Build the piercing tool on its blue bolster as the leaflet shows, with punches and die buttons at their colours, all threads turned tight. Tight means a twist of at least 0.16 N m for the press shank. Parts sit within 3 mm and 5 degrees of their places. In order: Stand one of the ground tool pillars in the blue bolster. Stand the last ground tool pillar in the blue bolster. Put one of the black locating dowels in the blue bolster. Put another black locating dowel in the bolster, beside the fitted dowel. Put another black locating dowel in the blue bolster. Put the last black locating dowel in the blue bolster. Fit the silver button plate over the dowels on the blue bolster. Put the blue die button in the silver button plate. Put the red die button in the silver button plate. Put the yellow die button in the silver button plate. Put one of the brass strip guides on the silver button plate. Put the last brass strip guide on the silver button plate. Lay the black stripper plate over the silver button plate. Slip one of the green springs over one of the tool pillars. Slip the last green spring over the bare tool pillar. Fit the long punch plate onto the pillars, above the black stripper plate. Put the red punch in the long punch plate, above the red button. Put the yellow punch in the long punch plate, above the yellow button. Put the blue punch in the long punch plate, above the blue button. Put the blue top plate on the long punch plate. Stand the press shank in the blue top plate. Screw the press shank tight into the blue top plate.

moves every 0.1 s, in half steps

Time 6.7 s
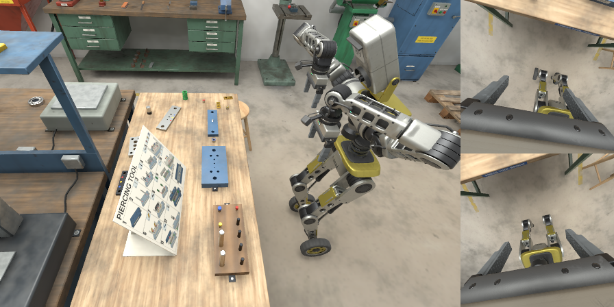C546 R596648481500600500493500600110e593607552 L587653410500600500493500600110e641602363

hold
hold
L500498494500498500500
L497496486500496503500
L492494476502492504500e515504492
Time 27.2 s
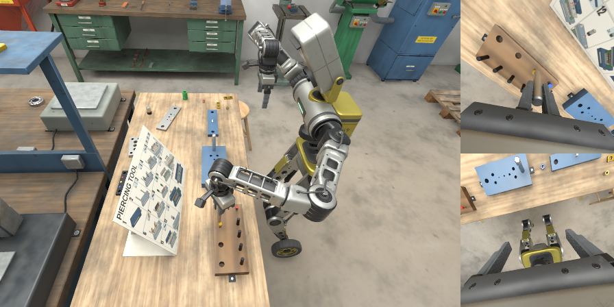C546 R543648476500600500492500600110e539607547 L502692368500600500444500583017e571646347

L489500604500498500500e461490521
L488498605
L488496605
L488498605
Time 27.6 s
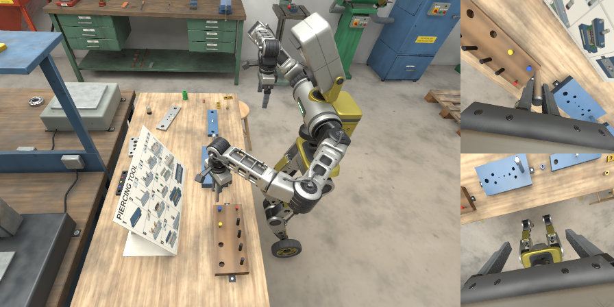C546 R543648476500600500492500600110e539607547 L499692391500600500443500582017e562644353

L488498605
L488498605e445490548
L488498605e447488552
L487504597e453492552
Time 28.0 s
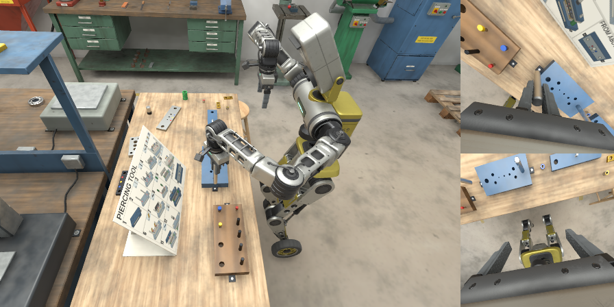C546 R543648476500600500492500600110e539607547 L496692413500600500443500582017e551643363

L491516581
L494524557
L497530527
L498524509
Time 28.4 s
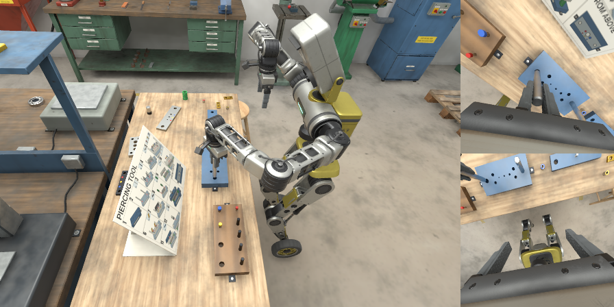C546 R543648476500600500492500600110e539607547 L495698423500600500443500582017e544644370

hold
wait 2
L501498499
hold
L503502500
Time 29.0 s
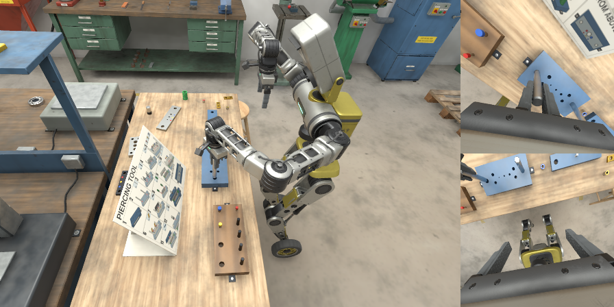C546 R543648476500600500492500600110e539607547 L495699423500600500443500582017e544645370

L504506501
L504508501
L503508500
L501510501
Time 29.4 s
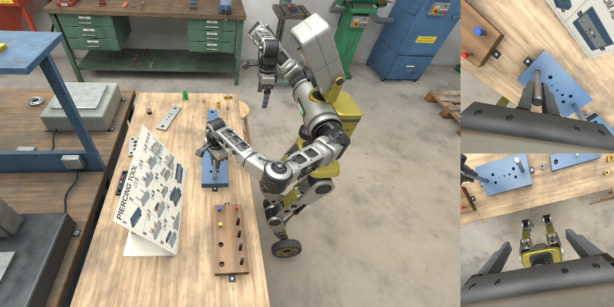C546 R543648476500600500492500600110e539607547 L496701423500600500443500582017e544646370

L501510501
L500510500
L500512500
L500510500
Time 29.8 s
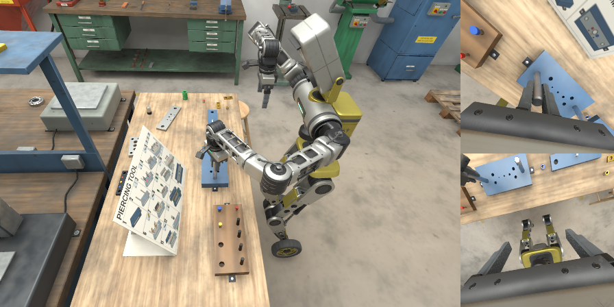C546 R543648476500600500492500600110e539607547 L496703423500600500443500582017e544647370

L501508501
L501508501
L500510500
L500510500
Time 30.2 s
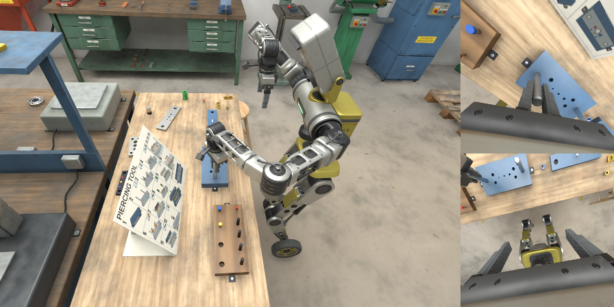C546 R543648476500600500492500600110e539607547 L496705423500600500443500582017e544648370

L500508500
L501504501
hold
hold
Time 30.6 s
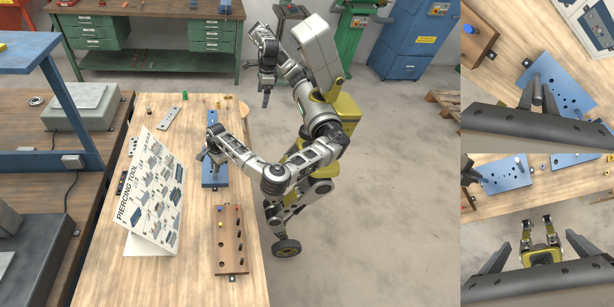C546 R543648476500600500492500600110e539607547 L496706423499600500443500582017e544649370

L500502500501500499512
hold
hold
hold
L501492499
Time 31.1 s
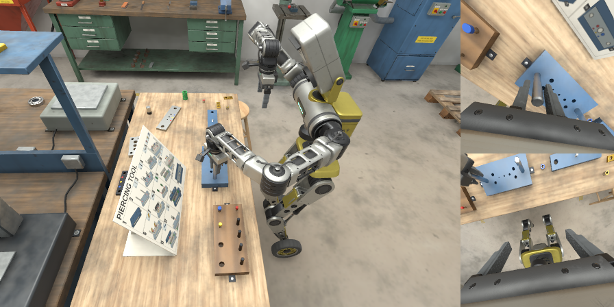C546 R543648476500600500492500600110e539607547 L496707423500600501443500582029e544649370

L501480499
L500464500
L500450500
L500444497
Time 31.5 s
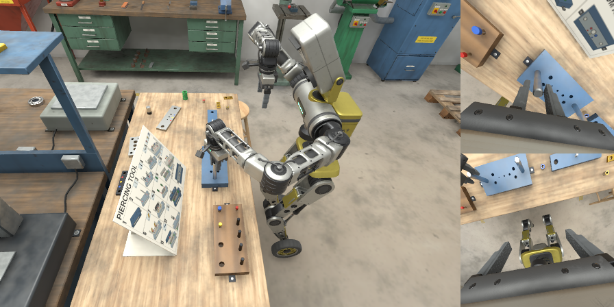C546 R543648476500600500492500600110e539607547 L496700423500600501443499582029e545646370

L504446490
L510458474e516476482
L521476451
L528490428
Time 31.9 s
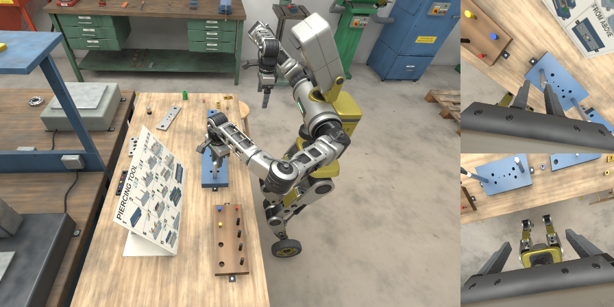C546 R543648476500600500492500600110e539607547 L498691418500600501443499582029e548642366

L534500409
L537500404
L538500402
L538500402
